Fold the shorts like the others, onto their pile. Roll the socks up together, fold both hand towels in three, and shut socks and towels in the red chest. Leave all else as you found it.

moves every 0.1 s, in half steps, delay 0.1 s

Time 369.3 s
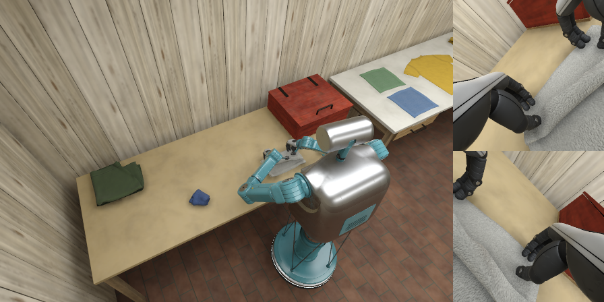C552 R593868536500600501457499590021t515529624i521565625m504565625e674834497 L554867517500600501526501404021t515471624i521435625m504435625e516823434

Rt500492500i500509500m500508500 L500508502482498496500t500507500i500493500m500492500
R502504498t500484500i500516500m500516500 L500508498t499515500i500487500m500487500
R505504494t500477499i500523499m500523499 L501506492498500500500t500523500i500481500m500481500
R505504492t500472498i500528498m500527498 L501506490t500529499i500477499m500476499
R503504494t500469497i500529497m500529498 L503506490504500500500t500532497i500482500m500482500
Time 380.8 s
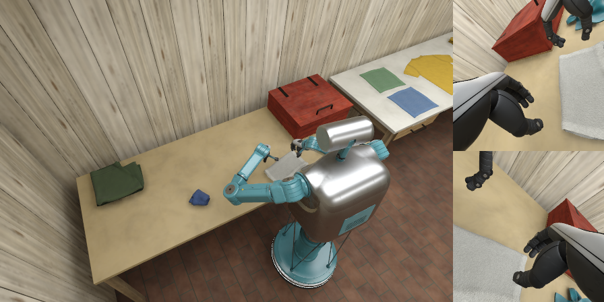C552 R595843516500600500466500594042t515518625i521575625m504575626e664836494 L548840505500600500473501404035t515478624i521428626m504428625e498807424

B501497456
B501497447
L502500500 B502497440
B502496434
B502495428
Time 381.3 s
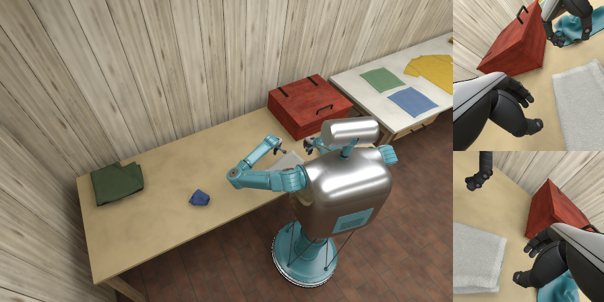C552 R616843520500600500485500599042t515518625i521575625m504575626e678836486 L567841520500600500455500411035t515478624i521428626m504428625e502807447

B502495425
B502495423
B501496424
B501496426
B502496429
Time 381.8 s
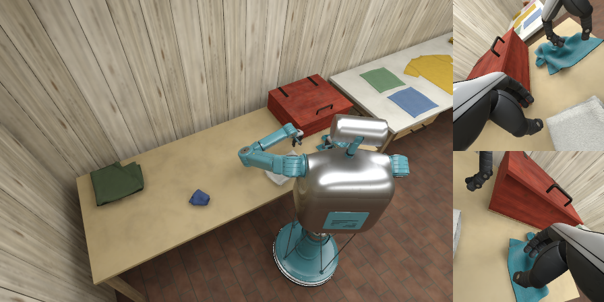C552 R645843520500600500511500599042t515518625i521575625m504575626e697836470 L598841532500600500433500426035t515478624i521428626m504428625e517807482

B502496434
B501496441
B501497449
B501498458
B501498468
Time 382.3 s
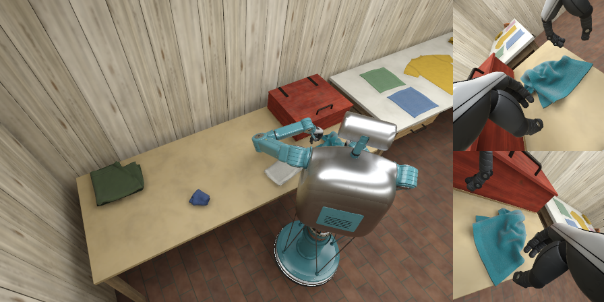C552 R672843512500600500537500593042t515518625i521575625m504575626e709836451 L630840536500600500416500445035t515478624i521428626m504428625e538807507

B501498479
B501499490
hold
hold
hold
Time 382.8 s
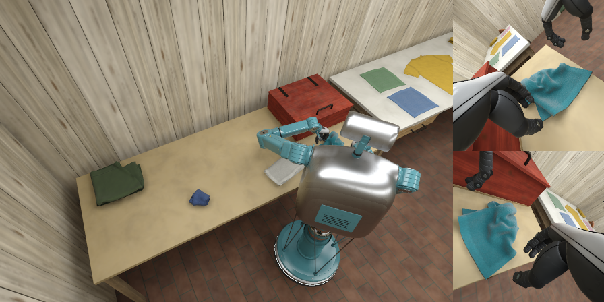C552 R678843510500600500542500591042t515518625i521575625m504575626e712836446 L637841536500600500414500450035t515478624i521428626m504428625e545807514

hold
hold
R494506503500504500500t500502500i500499500m500498500
R488514505500506500500t500505500i500495500m500495500
R481520508500510500500
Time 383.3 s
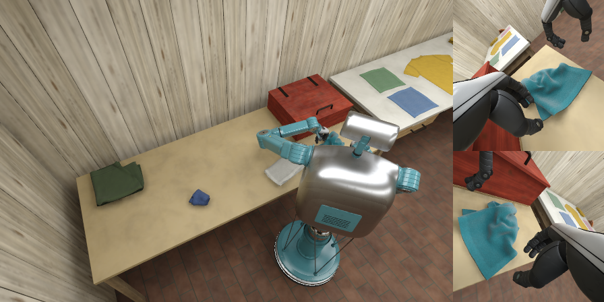C552 R677844511500600500543500590040t515519625i521575625m504574626e711836446 L636841536500600500414500450035t515478624i521428626m504428625e545807513

R479526510500512500500t500505499m500498499
R479530510500514500500t500501500m500499500
R481530510500514500500
R483530511500514500500
R485530509500514500500
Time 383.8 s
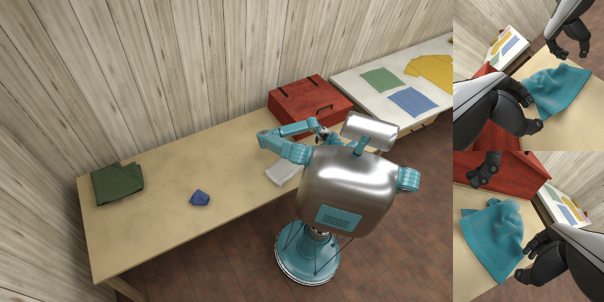C552 R672851513500600500553500585032t515523624i521570625m504570625e705837446 L636841536500600500414500450035t515478624i521428626m504428625e545807514

R487532509500514500500
R489532509500514500500
R493532507500514500500
R495532506500512500500
R497534506500512500500
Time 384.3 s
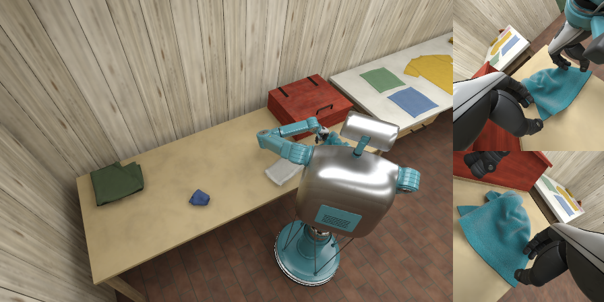C552 R669860516500600500564500577032t515523625i521570625m504570625e699838446 L636841536500600500414500450035t515478624i521428626m504428625e545807514

R497534506500512500500
R498530504502510500500
R500522502502508500500e498500498
R500512500
hold
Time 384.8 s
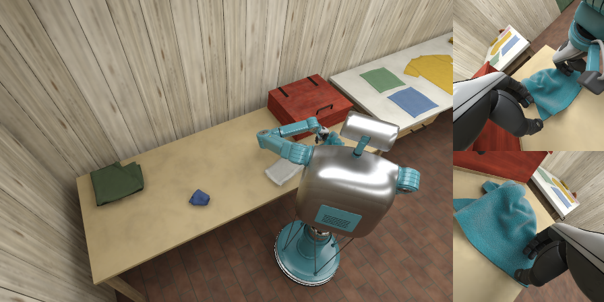C552 R669867517500600500571500571032t515523625i521570625m504570625e696839444 L636840536500600500414500450035t515478624i521428626m504428625e545807513

R500500500
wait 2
R500502500
R500504500
R500506500
R500506500
R500506500
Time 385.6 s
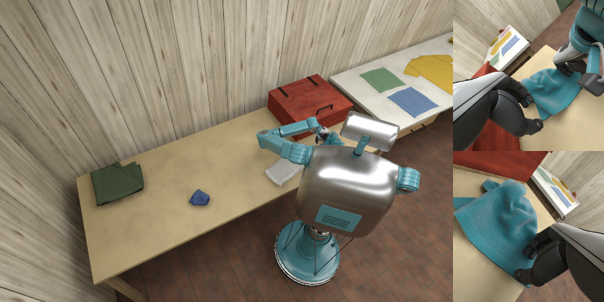C552 R669868517500600500571500571032t515523625i521570625m504570625e696839444 L636841536500600500414500450035t515478624i521428626m504428625e545807513

R500504500
R500504500
R500506500
Rt500501500
hold
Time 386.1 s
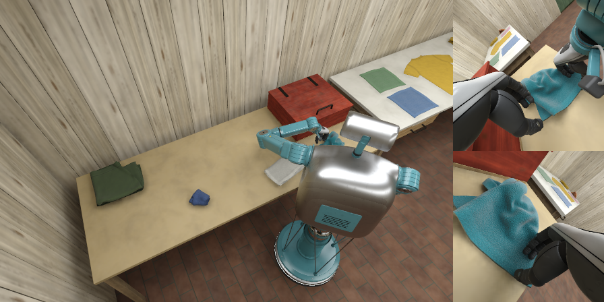C552 R669869517500600500571500571032t515523625i521570625m504570625e696839444 L636840536500600500414500450035t515478624i521428626m504428625e545807513

hold
R502504500t500506500i500495500m500495500
R504504502
R504504504t500506500i500495500m500495500
R504504504t500505500i500495500m500495500
R504504504t500505500i500495500m500495500
R506506505t500505500i500495500m500495500
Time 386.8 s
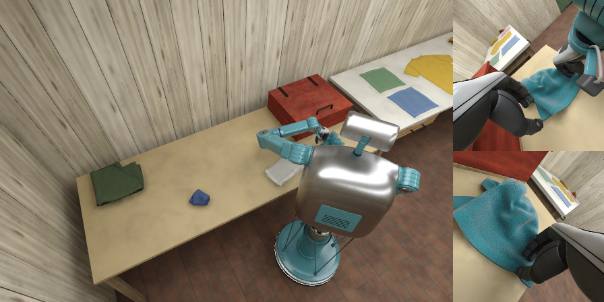C552 R669869518500600501571500571020t515529625i521564625m504564625e697839444 L636841536500600500414500450035t515478624i521428626m504428625e545807513

Rt500506500i500494500m500495500
R504504502t500506500i500495500m500495500
R506504505t500506500i500494500m500495500
R506506505t500507499i500494500m500495500
R506506503t500507499i500494500m500495500
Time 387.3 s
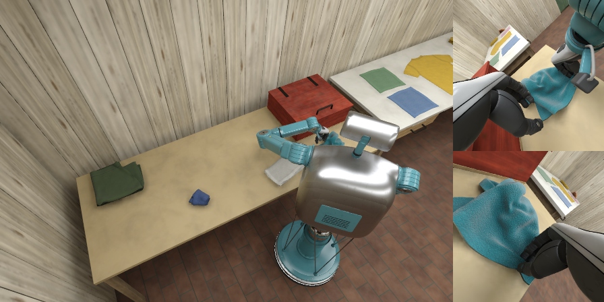C552 R670869519500600501571500571005t515536625i521556626m504556625e697839445 L636841536500600500414500450035t515478624i521428626m504428625e545807513

R506504505t500505499i500493499m500495500
Rt500505499i500493498m500494500
Rt500507498i500496499m500496499
R502506500t501515496i499493498m500497498
Rt502522493i498488495m500495496
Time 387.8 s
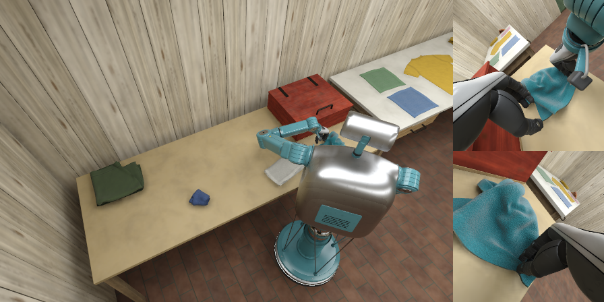C552 R671869520500600500571500571002t515534626i521551626m504551626e697839445 L636841536500600500414500450035t515478624i521428626m504428625e545807513

Rt502527491i498485494m501493496
hold
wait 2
R500500498 L500502502t500499500i500501500
R500492498t504526490 L500506504t500494499i500504499m500502499
R498484498 L502510504500502500500t500498500i500502500m500502500
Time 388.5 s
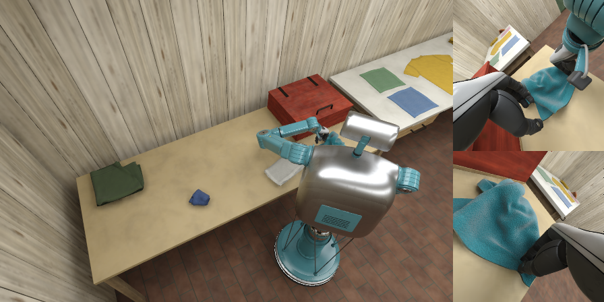C552 R671869520500600500571500571001t513536626i517551626m505552626e697839445 L636841536500600500414501450035t515478624i521428626m504428625e545807513

R498476496 L501512506t500497500i500503500
R499472494 L501512506500504500500t501491499i500506499m500503500
R499472494 L501512506t500501501i500499500m499500500
R497474492498498500500 L501514506500502500500m500499500
R497474490498494500500 L501514506500504500500
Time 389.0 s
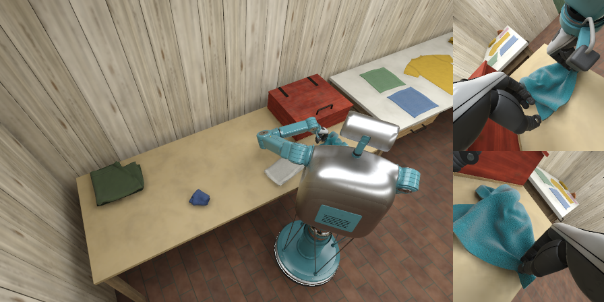C552 R671863518500600500571500571001t513536626i517551626m505551626e697838446 L637844538500600500412500452023t516471624i521434625m504432625e545808513

R499476488500492500500 L501512506
R499476486500492500500 L501512508500502500500
R500478482498494500500 L501514508500502500500
R500478482498494500500 L499514506500502500500
R500478480500492500500 L499514506500504500500
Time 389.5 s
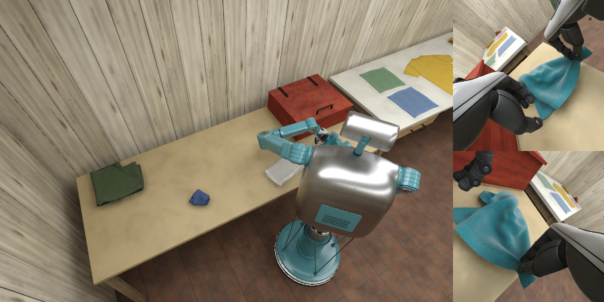C552 R671856515500600500566500575001t513536626i517551626m505551626e698838446 L637847540500600500411500454031t515476625i521430625m504430625e545808513

R498478480500492500500e493508487 L501512506
R498480480500492500500e478512478 L501512508500502500500
R500480480500490500500e474512476 L501514508500502500500
R500480480500488500500e480510476 L501512506500504500500
R500484482498490500500e482508480 L502512504
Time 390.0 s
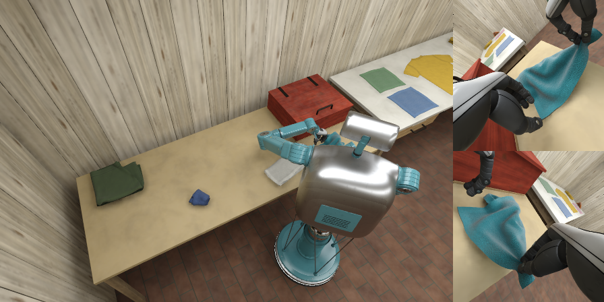C552 R670850509500600500560500580001t513536626i517551626m505551626e696840442 L637851542500600500410500456031t515476625i521430625m504430625e546809513

R501486484500492498500e485506485 L500510504
R499490488500494498500e489504487 L500508504
hold
R500500498 L500500502500502500500
hold
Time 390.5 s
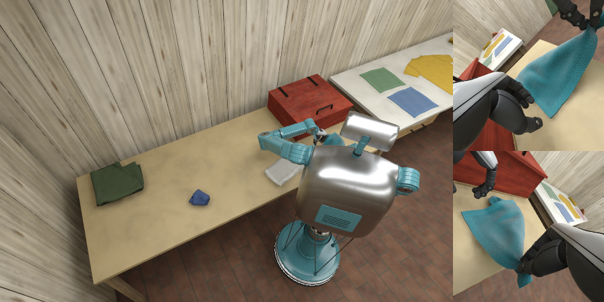C552 R670847506500600500555500584001t513536626i517551626m505551626e692842438 L637853543500600500410500457031t515476625i521430625m504430625e546810512

L500500500
hold
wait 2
L500500498
hold
hold
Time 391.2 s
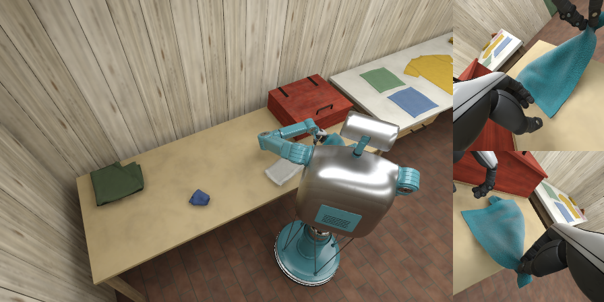C552 R670847506501600499555500584001t513536626i517551626m505551626e693842438 L637853542500600500409500458031t515476625i521430625m504430625e546810512

hold
L508506499500496500500
L518510496500494500500
L525516494500492500500
L527520494502492500500
L527522494502490500500
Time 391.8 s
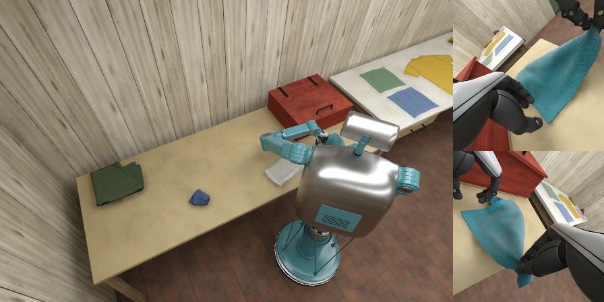C552 R670847506501600499555500584001t513536626i517551626m505551626e693842438 L641856542500600500411500454031t515476625i521430625m504430625e549812512

L522522496500490500500
L520526496500490500500
L516528497500492500500
L512528497500492500500
L510528497500492500500
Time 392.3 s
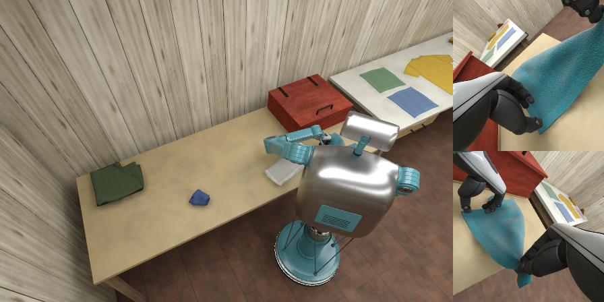C552 R670847506501600499555500584001t513536626i517551626m505551626e693842438 L646862541500600500415500447031t515476625i521430625m504430625e555817511

L508528499500494500500
L506522501500494500500
L502514500
hold
L500500500
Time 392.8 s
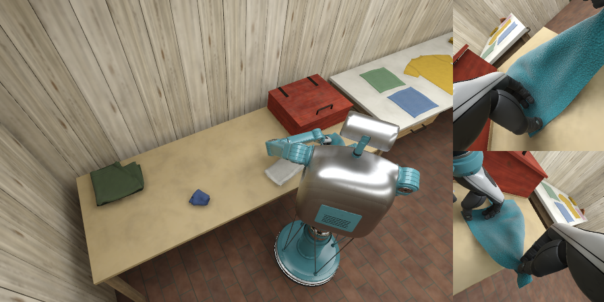C552 R670847506501600499555500584001t513536626i517551626m505551626e693842438 L648868540500600500418500442031t515476625i521430625m504430625e558821509

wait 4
L500498502
hold
hold
hold
L500502500
L500506500
L500506500
